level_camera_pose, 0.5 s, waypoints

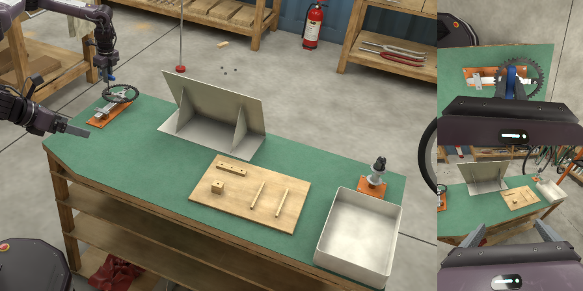R -332 732 995, 66 59 46, 67 -20 -71, 110. L -407 1023 1756, -1 100 0, 53 0 85, 15. Base. Camera 1992, 4 61 79, 100 -7 0
R417683499566559546567480429110 L398756689499600500553500585015 B500500500

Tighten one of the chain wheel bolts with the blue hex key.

L398757689500600500595500532000
